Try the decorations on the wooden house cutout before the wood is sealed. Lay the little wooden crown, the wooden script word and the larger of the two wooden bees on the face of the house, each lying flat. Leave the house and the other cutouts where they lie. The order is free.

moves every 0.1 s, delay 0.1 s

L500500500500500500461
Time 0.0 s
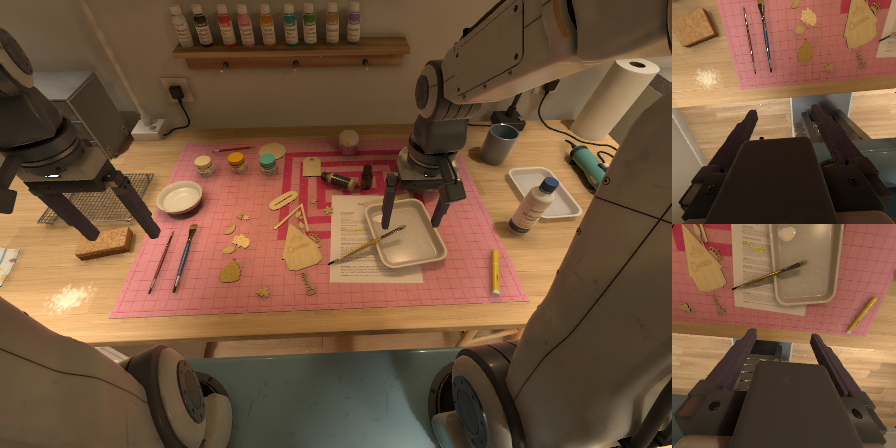C551 R533609336500600500600500504080e541502277 L419593319500600500600500504080e451501259

L506506501500501500500
L515516503500504500500
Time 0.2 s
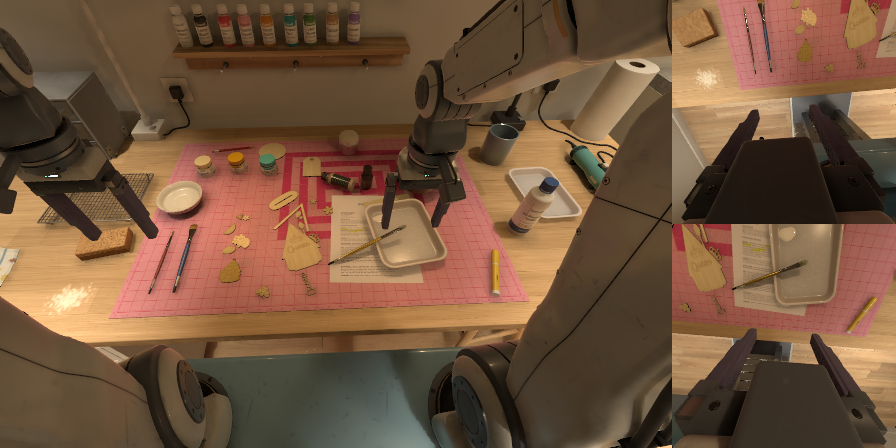C551 R533609336500600500600500504080e541502277 L419593319500600500600500504059e451501259

L527530505500507500500
L537543507500510500500
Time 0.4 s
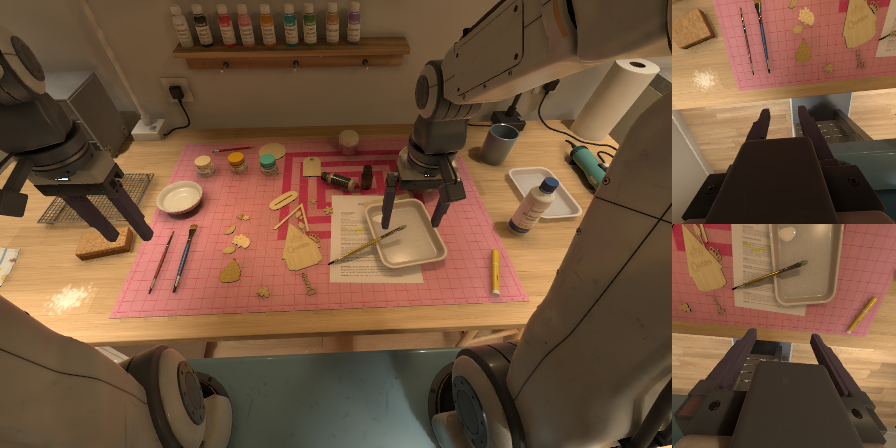C551 R533609336500600500600500504080e541502277 L421595319500600500600500502041e450501259

L543553508500512500500
L545558508500513500500
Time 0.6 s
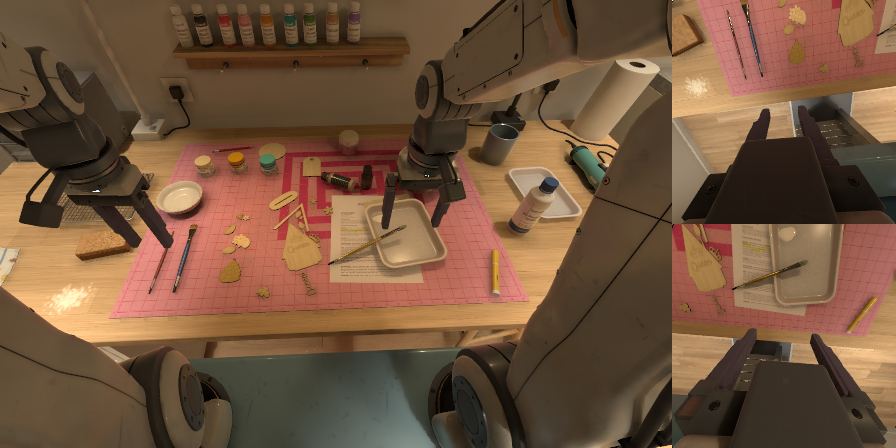C551 R533609336500600500600500504080e541502277 L427602321500600500600500496041e450501261

L544561508500513500500
L542563508501513499500
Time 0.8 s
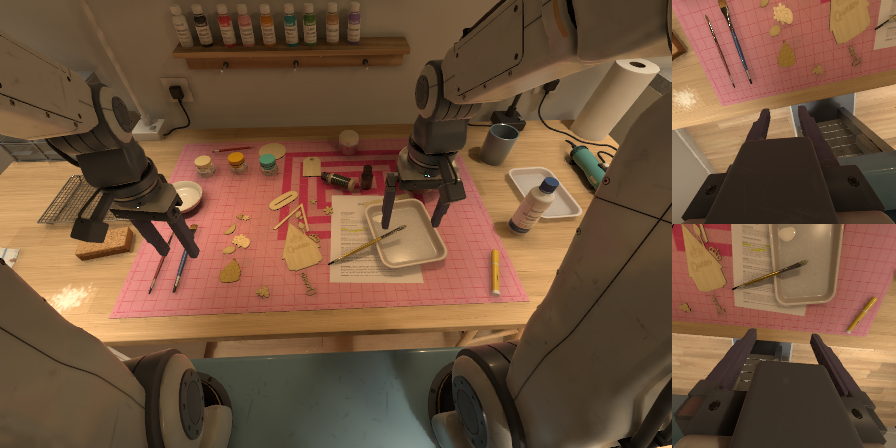C551 R533609336500600500600500504080e541502277 L434611322499600499599501489041e449501265

L541564508501513499500
L539565507501513499500
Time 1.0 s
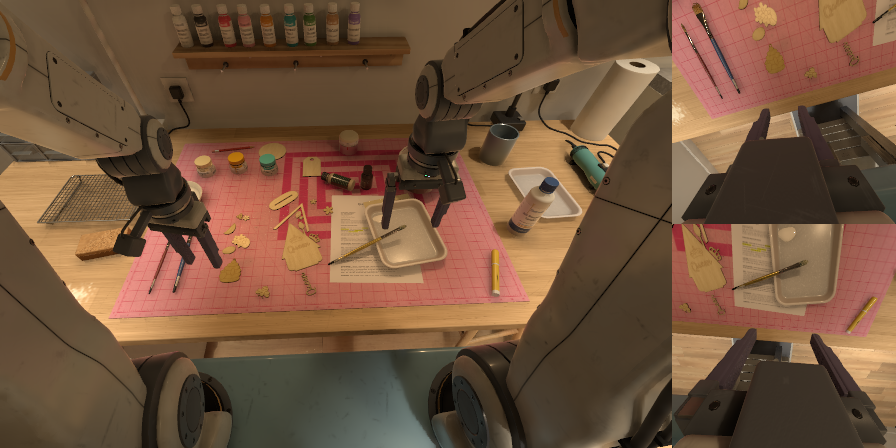C551 R533609336500600500600500504080e541502277 L441621323499600499598500482041e448502273

L538566507501513500500
L536567506500513500500
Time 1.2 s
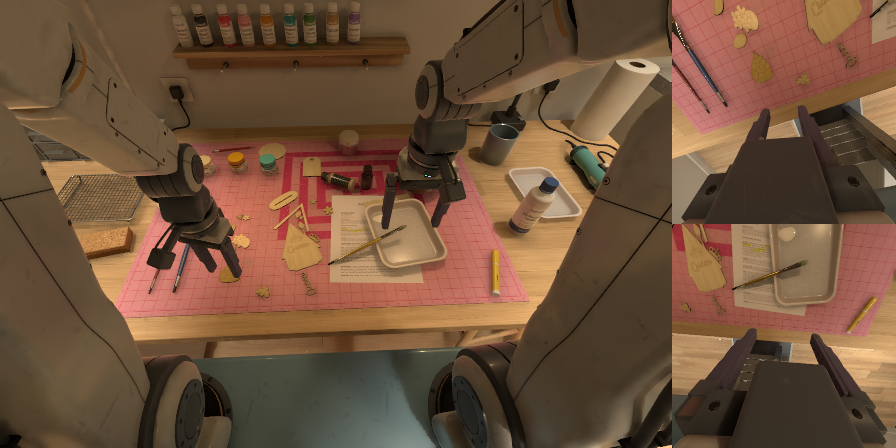C551 R533609336500600500600500504080e541502277 L447632324500600500597500475041e449505283

L532561506500512499500
L526550505500510499500
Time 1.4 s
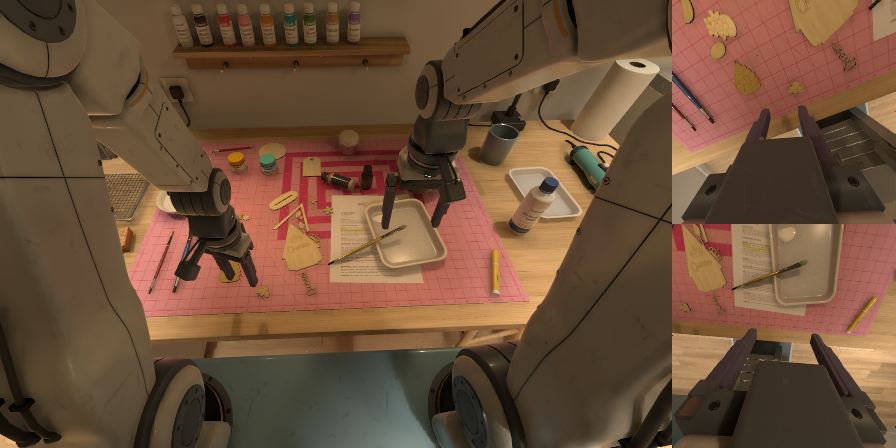C551 R533609336500600500600500504080e541502277 L453642325499600499595501468041e451509294

L517534503
L509518502501504500500
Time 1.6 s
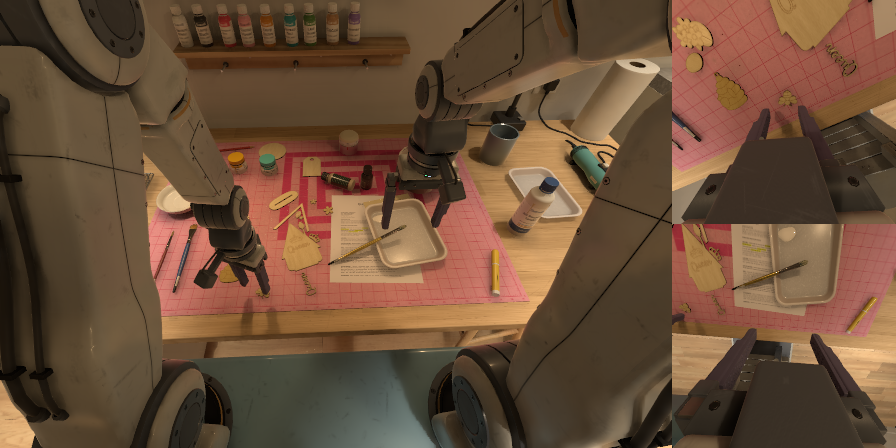C551 R533609336500600500600500504080e541502277 L457650326500600499593500463041e454515304

hold
hold
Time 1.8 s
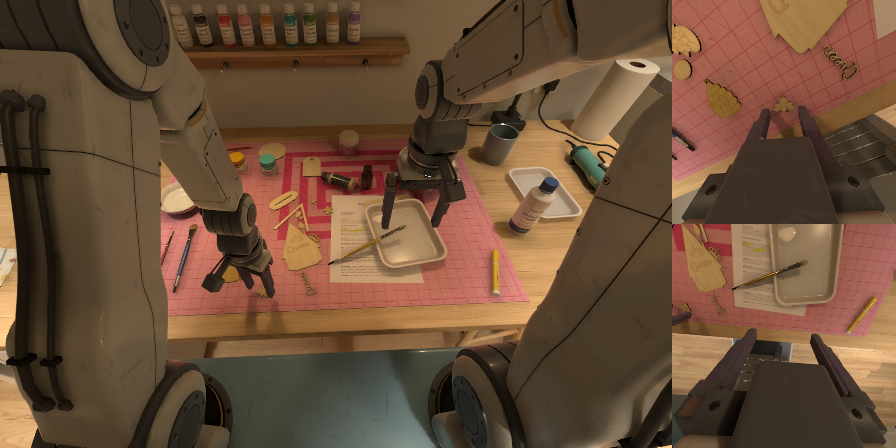C551 R533609336500600500600500504080e541502277 L458653326500600500592500461041e456518308

hold
hold
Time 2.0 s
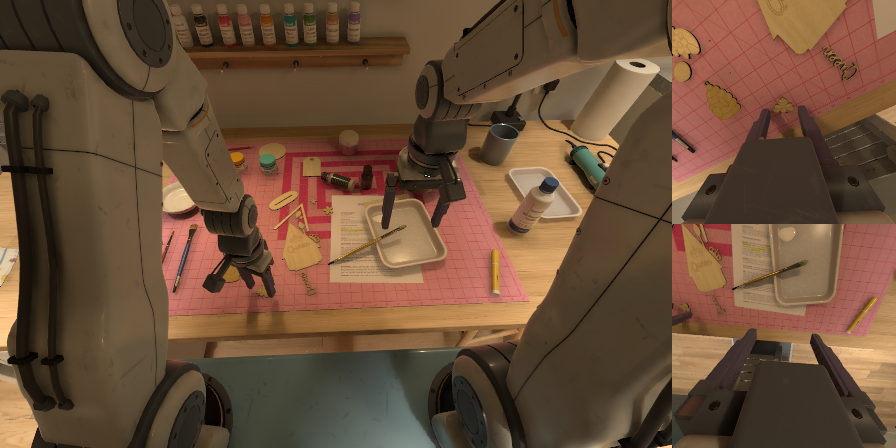C551 R533609336500600500600500504080e541502277 L458653326500600500592500461041e456518308

L500505499500498500500
L499510498500497499500
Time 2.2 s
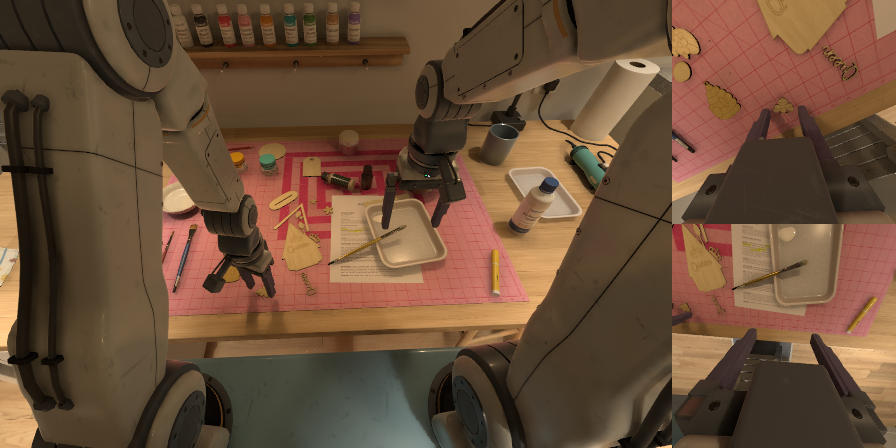C551 R533609336500600500600500504080e541502277 L458653326500600500592500461041e456518308

L499513498
L499512499
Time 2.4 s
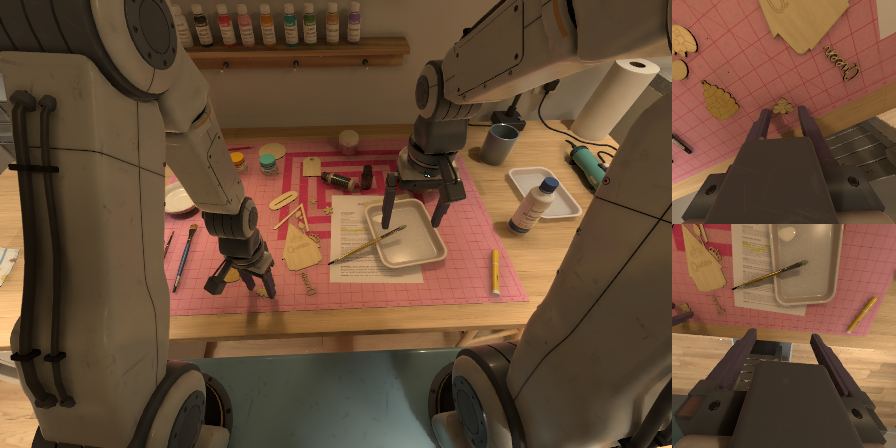C551 R533609336500600500600500504080e541502277 L458655326500600500593500463041e456519309

L499508500500499500500
hold
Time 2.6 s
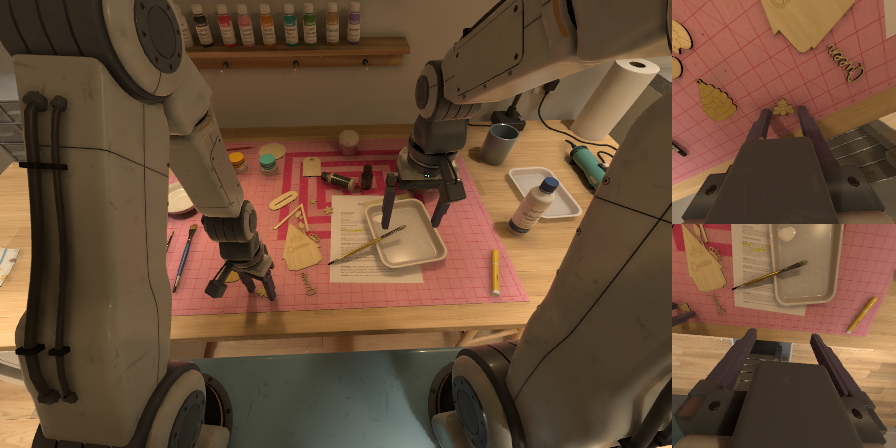C551 R533609336500600500600500504080e541502277 L458657326500600500593499463041e456521311

hold
L500500500500500500497
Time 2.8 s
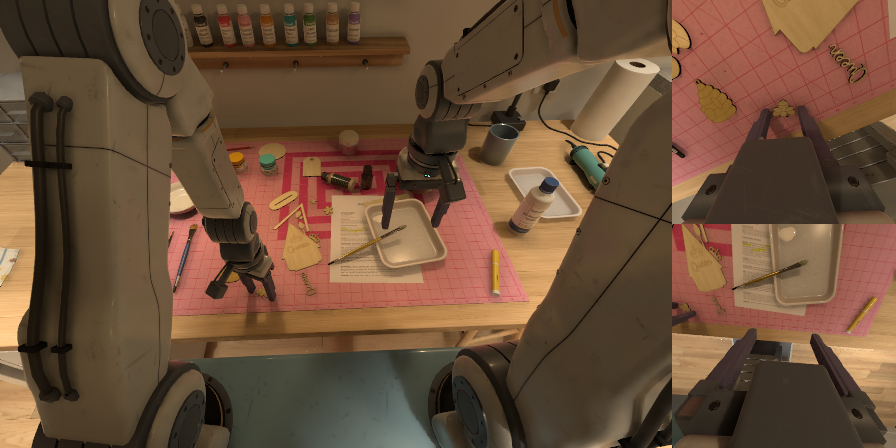C551 R533609336500600500600500504080e541502277 L458657326500600500593500464041e456521312

hold
hold
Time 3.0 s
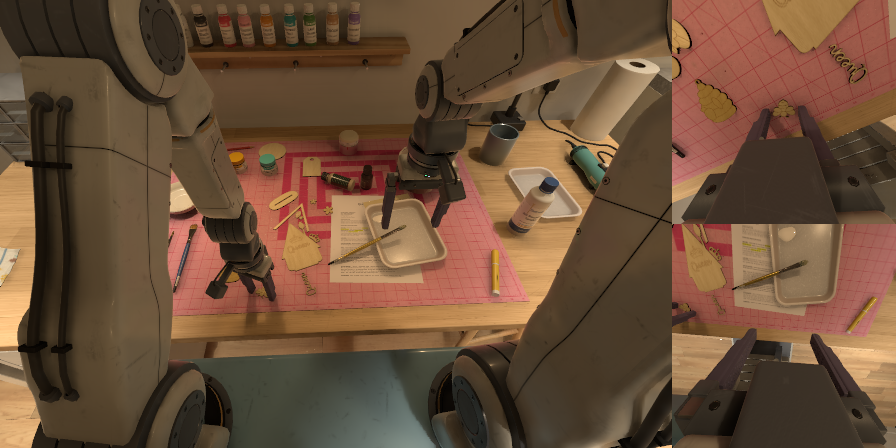C551 R533609336500600500600500504080e541502277 L458657326500600500593500464038e456521312

L500500499500500500497
hold
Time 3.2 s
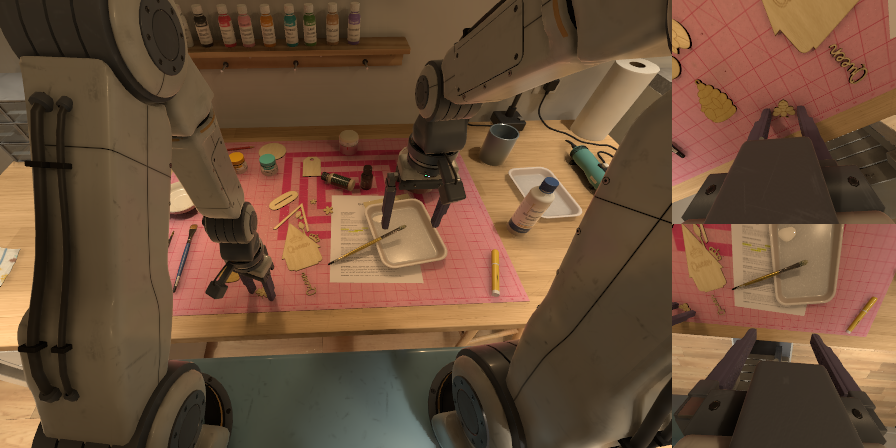C551 R533609336500600500600500504080e541502277 L458657326500600500593500464035e456521312

L500500499500500500497
hold
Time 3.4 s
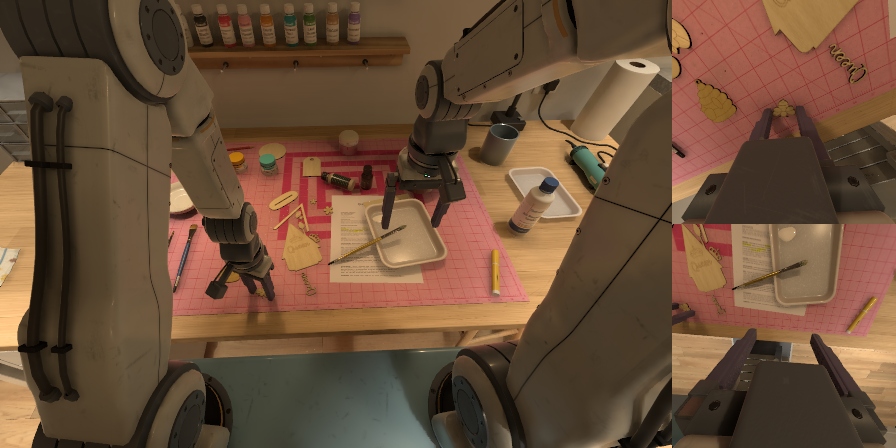C551 R533609336500600500600500504080e541502277 L458657326500600500593500464034e456521312

L500500500500500500497
hold
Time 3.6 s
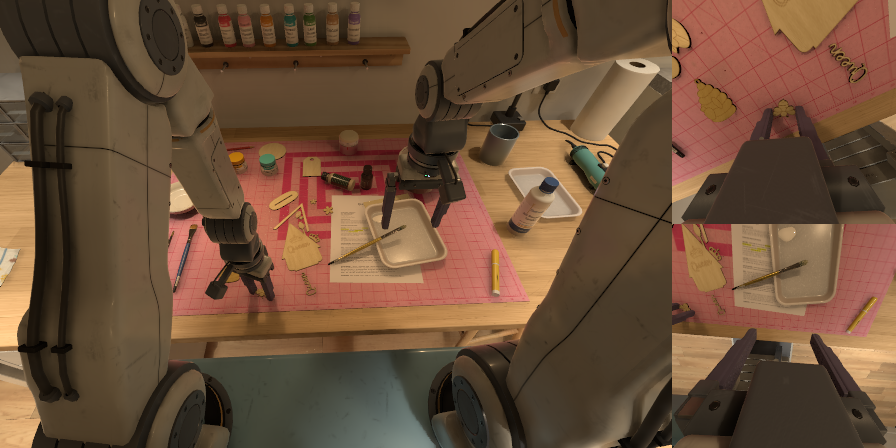C551 R533609336500600500600500504080e541502277 L458657326500600500593500464033e456521312

L500500500500500500497
L500500500500500500497
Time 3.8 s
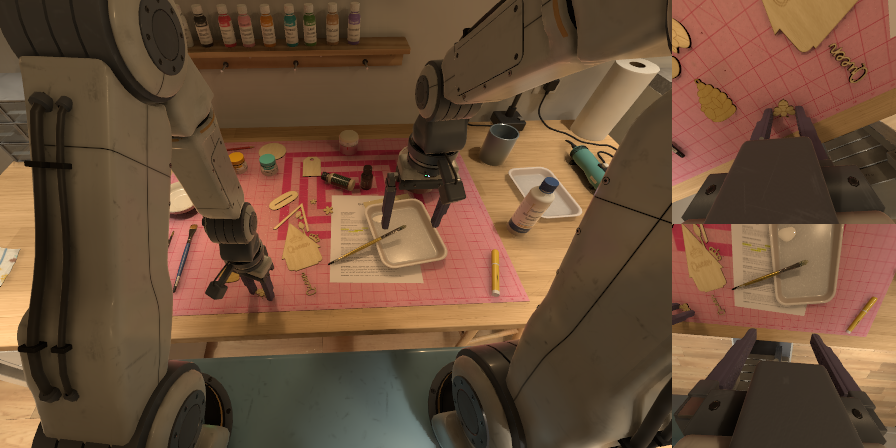C551 R533609336500600500600500504080e541502277 L458657326500600500593500464033e456521312

L500500500500500500497
hold
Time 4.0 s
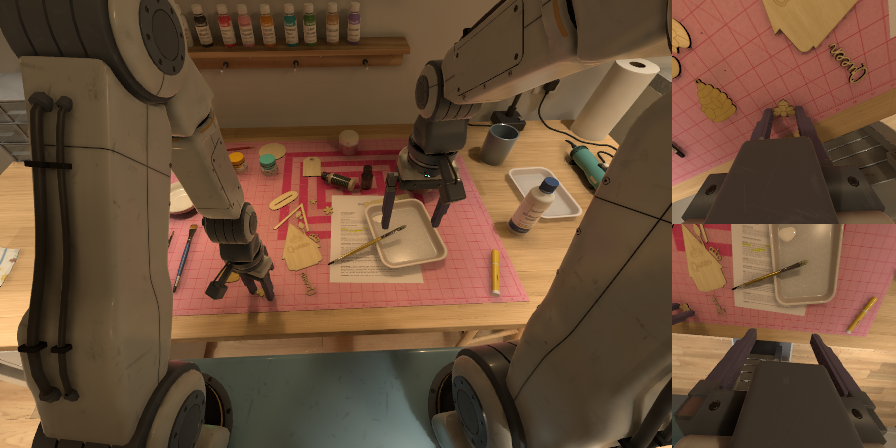C551 R533609336500600500600500504080e541502277 L458657326500600500593500464033e456521312

hold
hold
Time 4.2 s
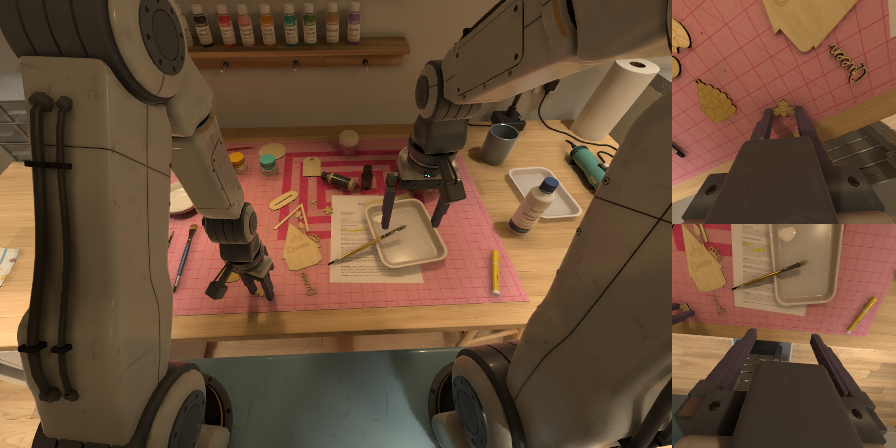C551 R533609336500600500600500504080e541502277 L458657326500600500593500464033e456521312

hold
hold
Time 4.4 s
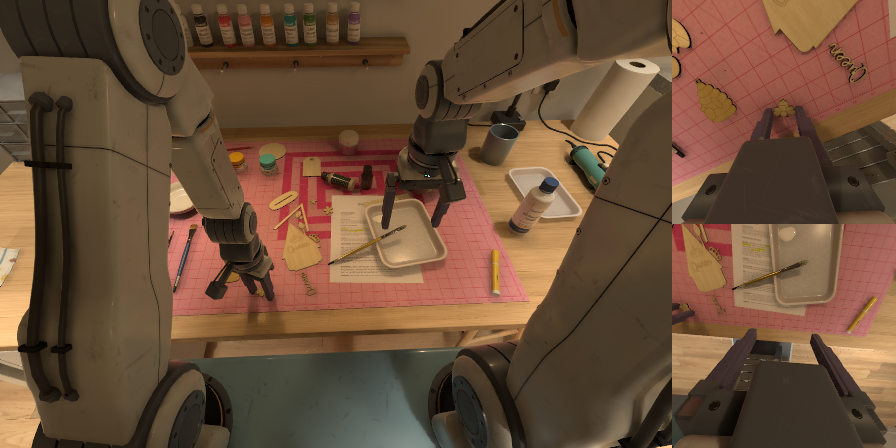C551 R533609336500600500600500504080e541502277 L458657326500600500593500464033e456521312

hold
hold
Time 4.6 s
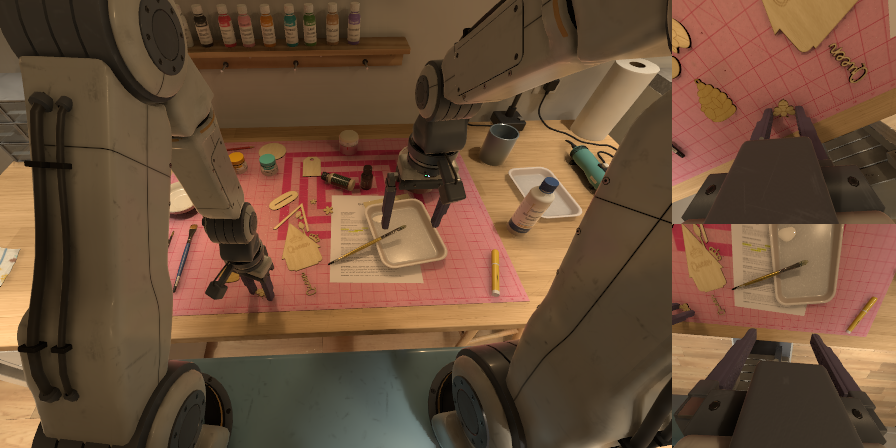C551 R533609336500600500600500504080e541502277 L458657326500600500593500464033e456521312

L500494500
L502488501
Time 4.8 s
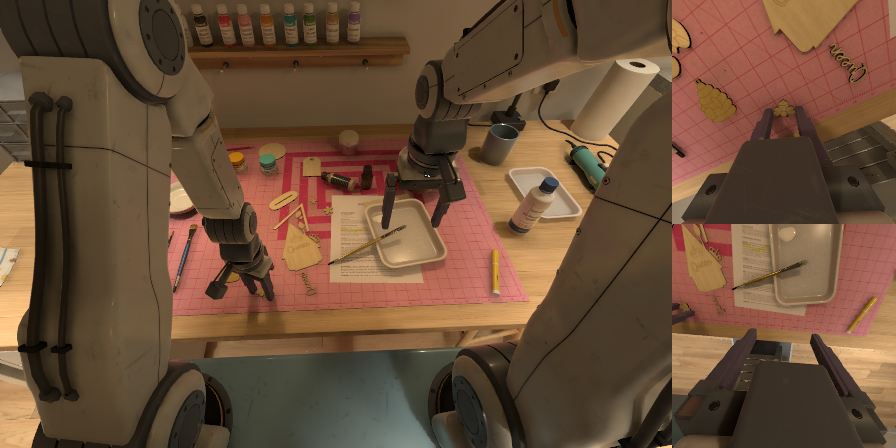C551 R533609336500600500600500504080e541502277 L458657326500600500593500464033e456521312

L508483508
L517481517
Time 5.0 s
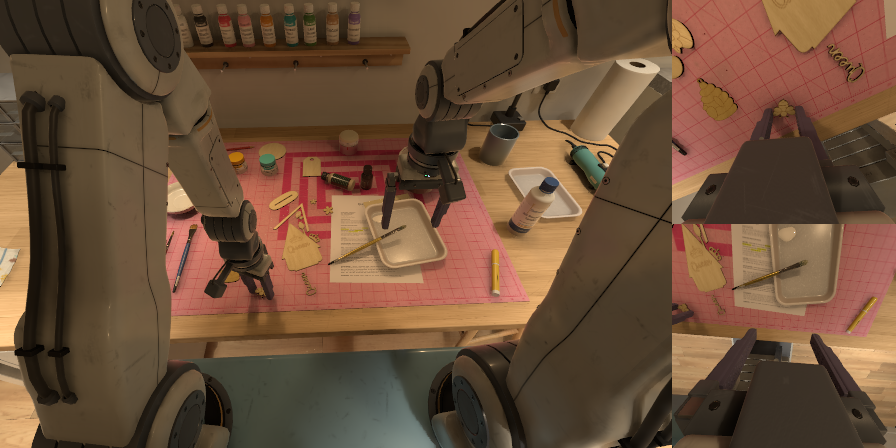C551 R533609336500600500600500504080e541502277 L458655326500600500593500464033e456520311

L528483529
L537486537
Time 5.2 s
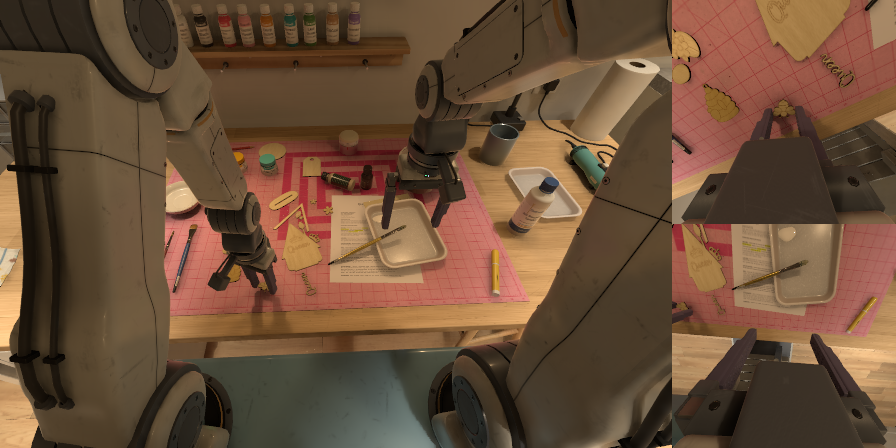C551 R533609336500600500600500504080e541502277 L462652330500600500593500464033e458518308

L543496543
L545506543
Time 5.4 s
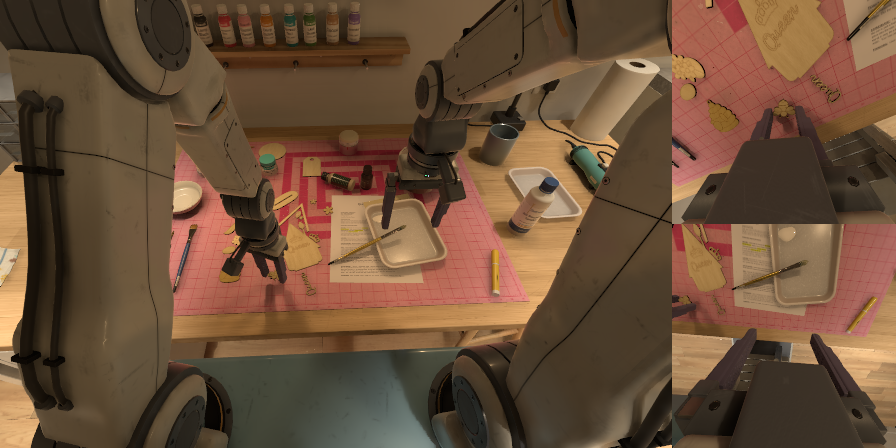C551 R533609336500600500600500504080e541502277 L466650335500600500593500464033e460518308

L539513537
L529515528
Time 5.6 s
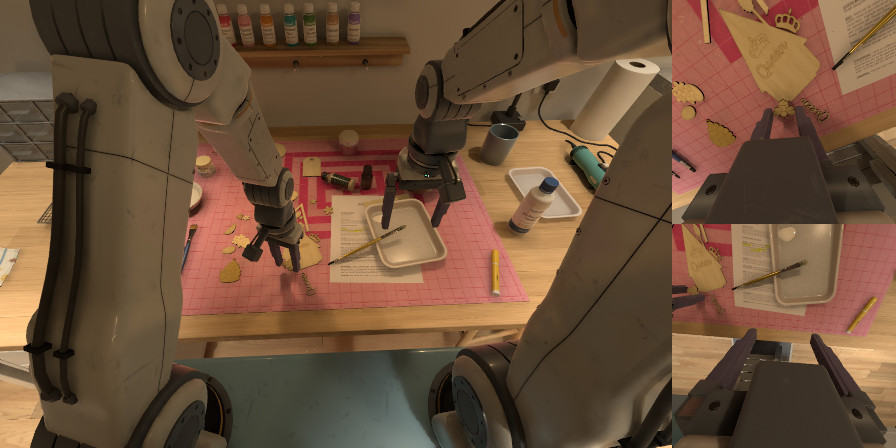C551 R533609336500600500600500504080e541502277 L474651341500600500593500464033e464520310

L518511517
hold
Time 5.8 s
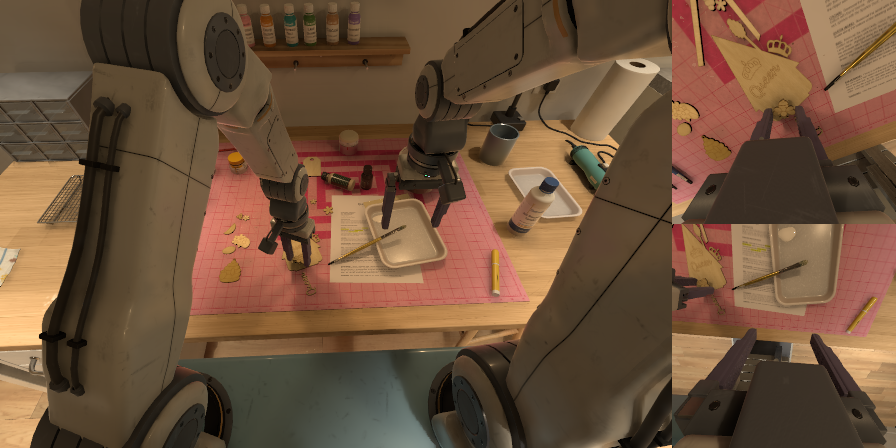C551 R533609336500600500600500504080e541502277 L479654346500600500593500464033e468525314

hold
hold
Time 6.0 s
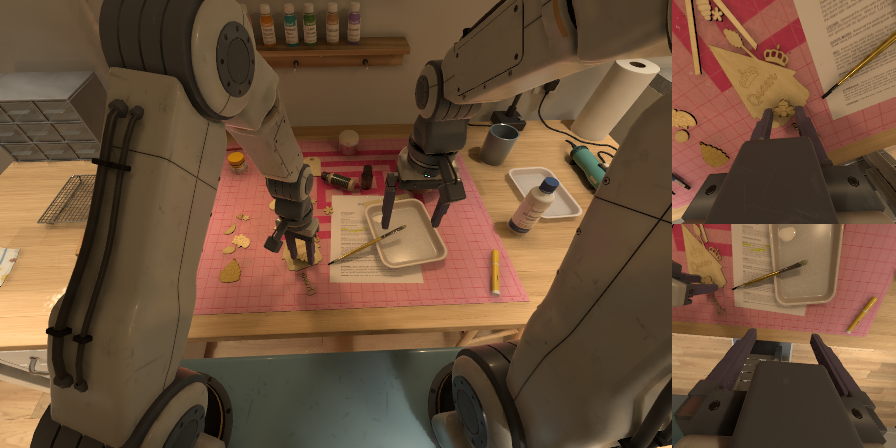C551 R533609336500600500600500504080e541502277 L480655347500600500593500464033e469526314

L500500500
hold
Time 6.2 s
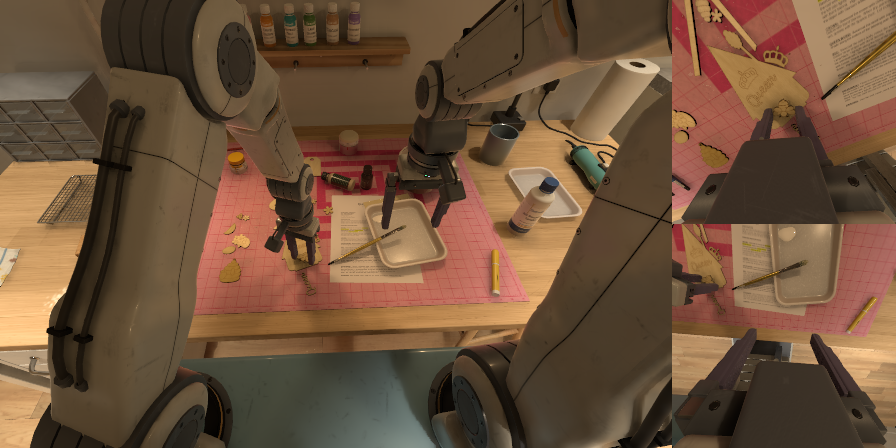C551 R533609336500600500600500504080e541502277 L480655347500600500593500464033e469526315

hold
L500503500
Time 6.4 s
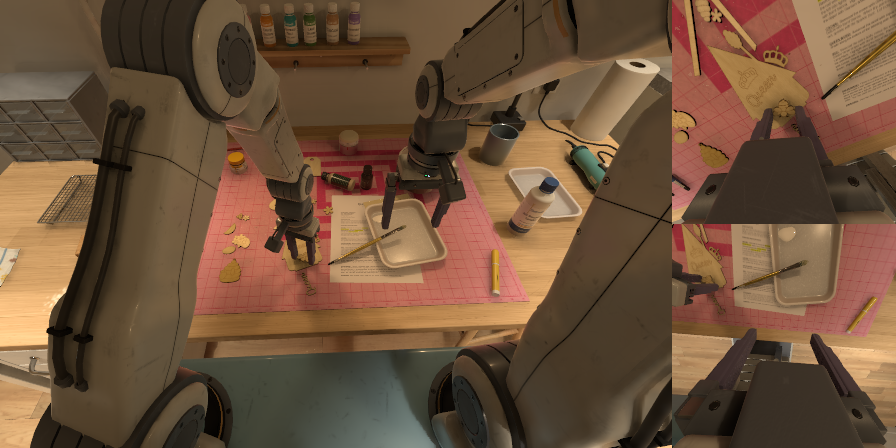C551 R533609336500600500600500504080e541502277 L480655347500600500593500464033e469526315

L500505500
L500506500
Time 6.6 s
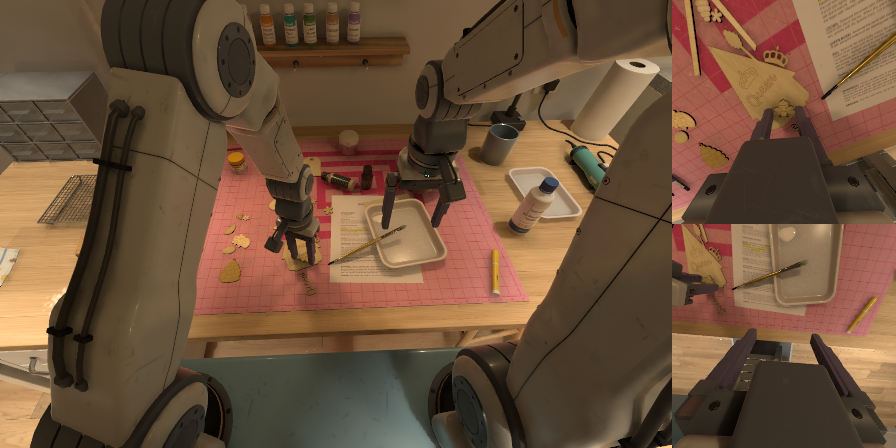C551 R533609336500600500600500504080e541502277 L480655347500600500593500464033e469526315

L500504500500500500507
hold
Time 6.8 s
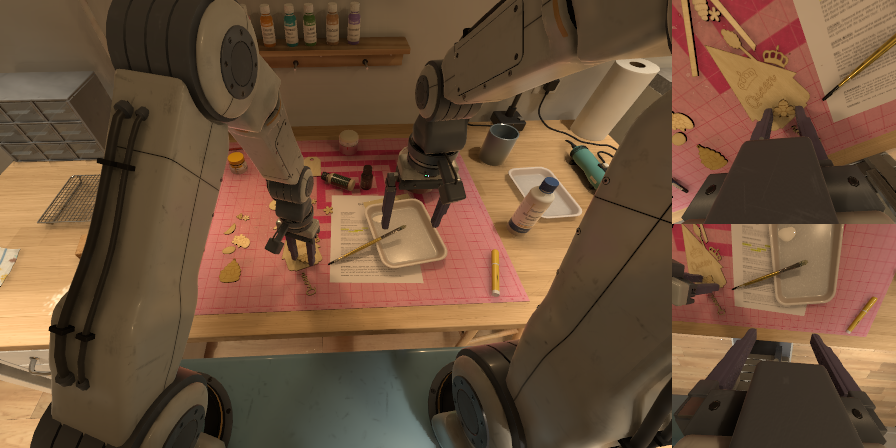C551 R533609336500600500600500504080e541502277 L480656347500600500593500464038e469527315

hold
hold
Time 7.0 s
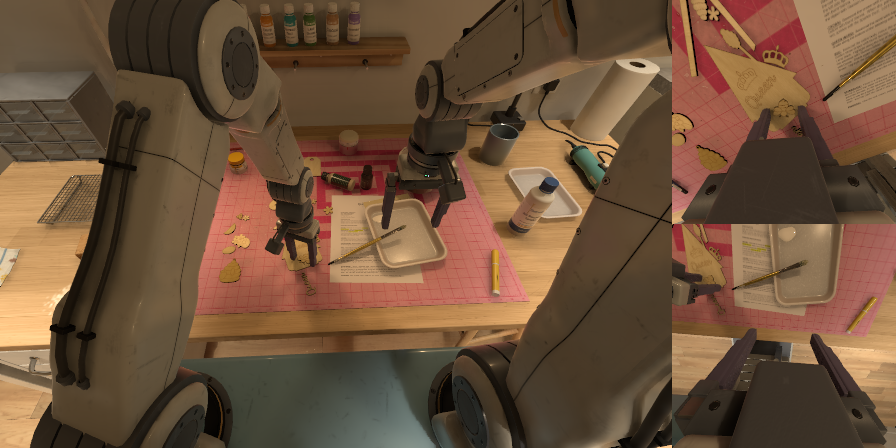C551 R533609336500600500600500504080e541502277 L480656347500600500593500464040e469527316

L500494500
L500489498500498500480
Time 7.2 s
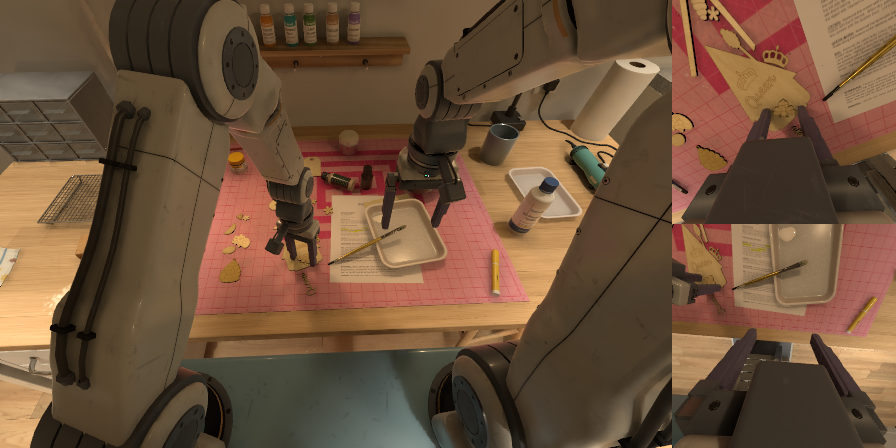C551 R533609336500600500600500504080e541502277 L480656347500600500593500464040e469527316

L501485492500487500500
L503485483500472500500
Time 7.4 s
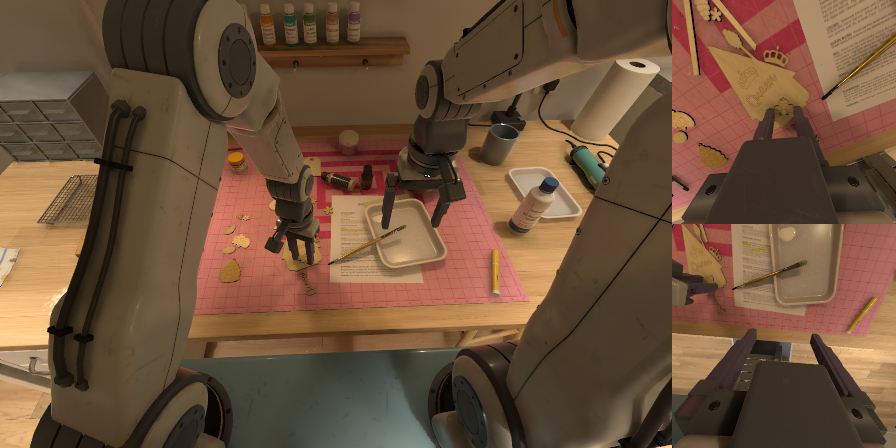C551 R533609336500600500600500504080e541502277 L480654347500600500594500467020e469525314

L505489472500454500500
L507494464500443500500
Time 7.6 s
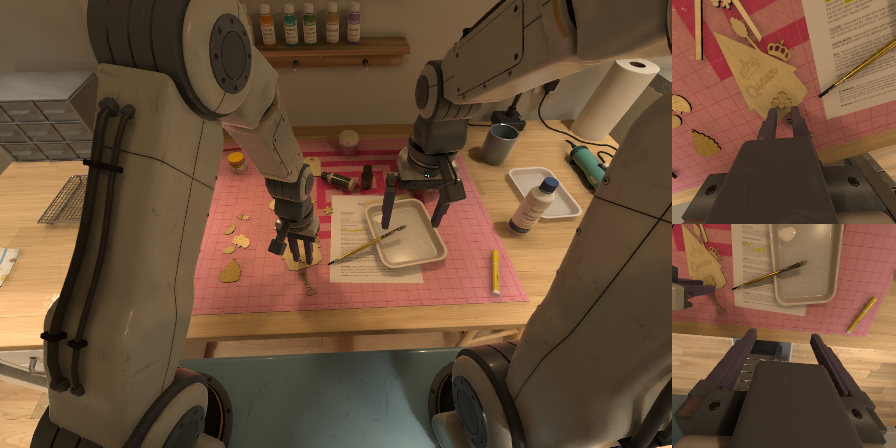C551 R533609336500600500600500504080e541502277 L480652344500600500598500480020e469524313

L506501465500444500500
L505504471500454500500
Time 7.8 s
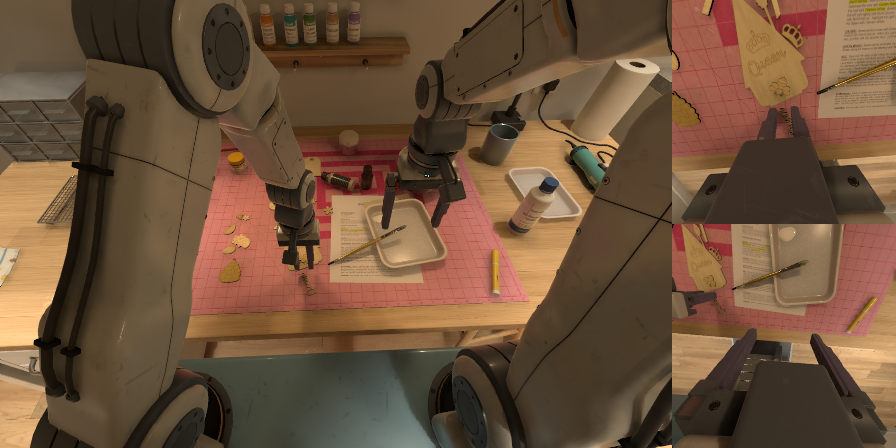C551 R533609336500600500600500504080e541502277 L481651339500600500599500511020e470522310

L503505482500470500500
hold
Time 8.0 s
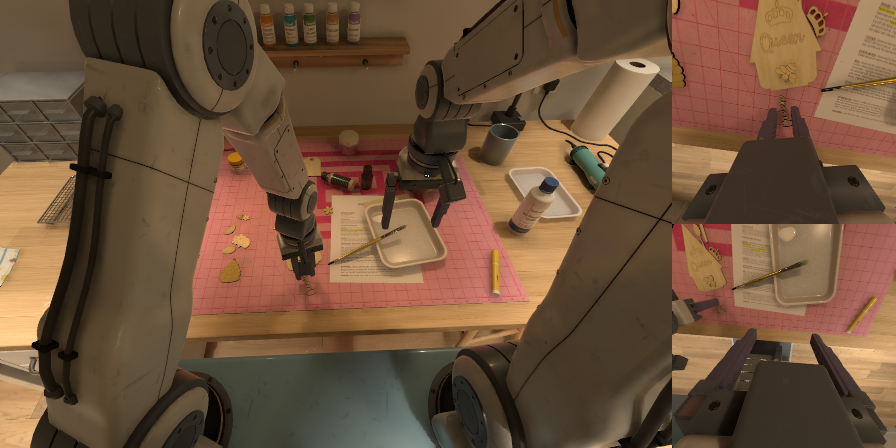C551 R533609336500600500600500504080e541502277 L482652334500600500594500535020e471521308

hold
hold
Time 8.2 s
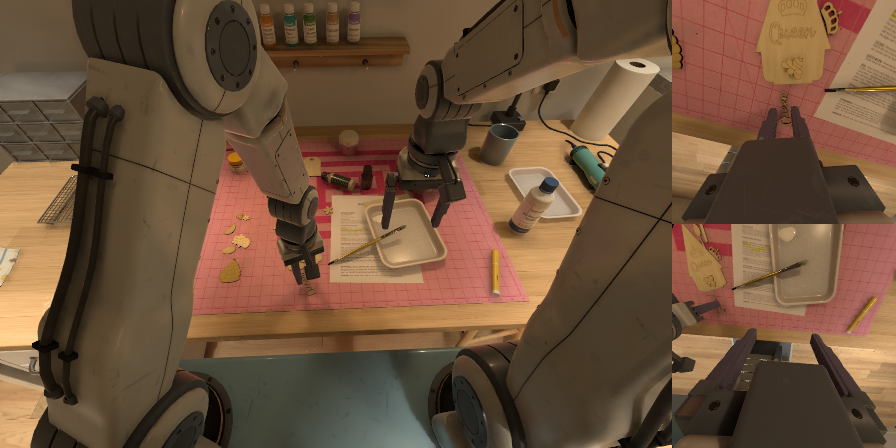C551 R533609336500600500600500504080e541502277 L482653333500600501590500543020e472521307

L500500499
hold
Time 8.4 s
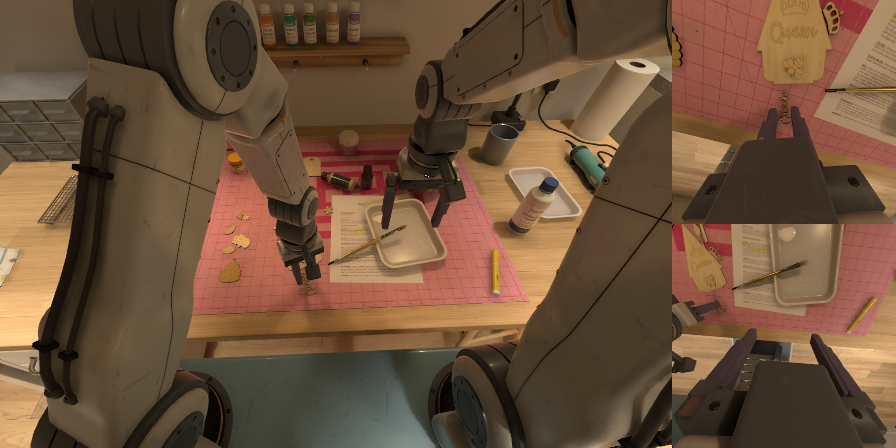C551 R533609336500600500600500504080e541502277 L482653333500600501590500543020e472521307

L500501500
L501505500
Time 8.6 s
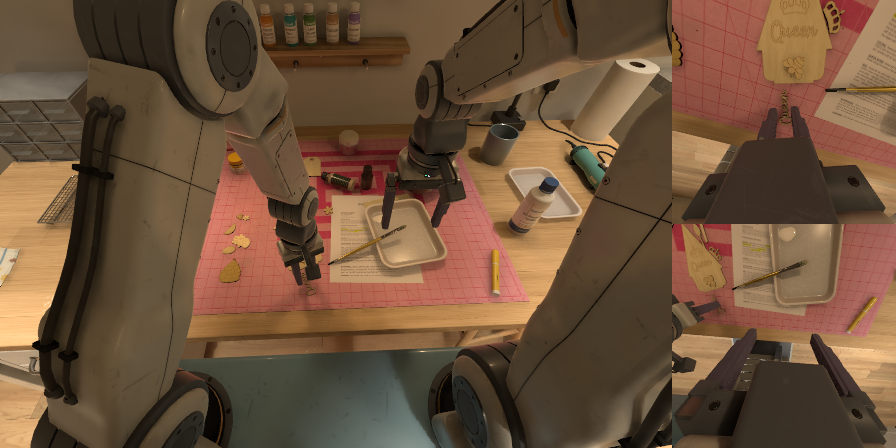C551 R533609336500600500600500504080e541502277 L482653332500600500590500543020e472521307

L501511499
L501513499500499500500
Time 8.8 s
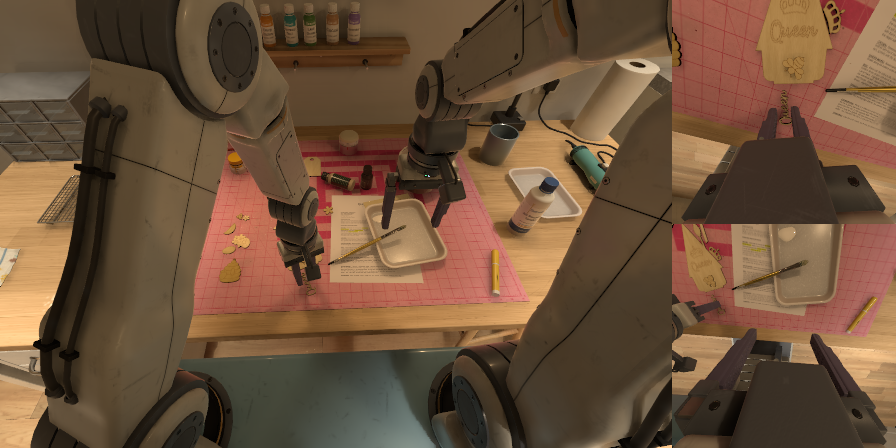C551 R533609336500600500600500504080e541502277 L482653332500600500590500543020e472521308

L500512500
L500508500
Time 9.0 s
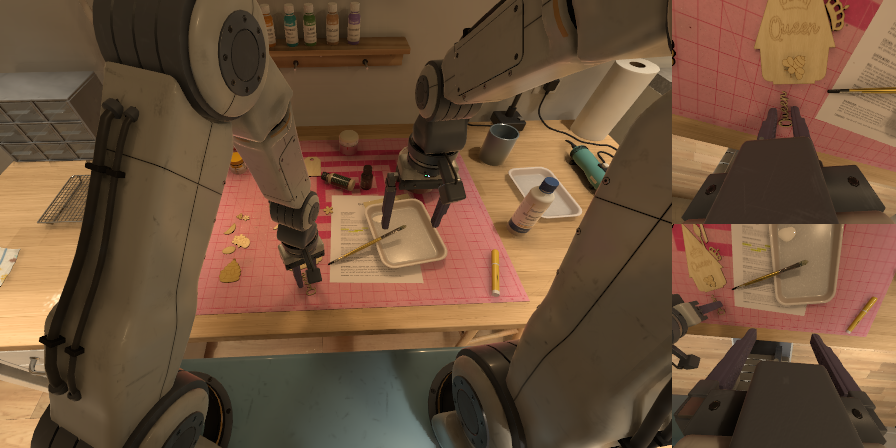C551 R533609336500600500600500504080e541502277 L482656332500600500590500544020e473523310

L500504500500500500500
L500502500
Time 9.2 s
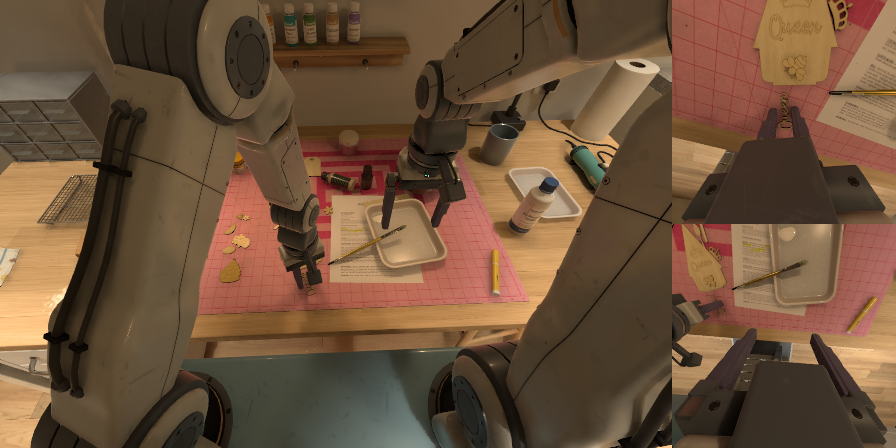C551 R533609336500600500600500504080e541502277 L482657332500600500590500544020e473524311

L500500500500500500497
L500500500
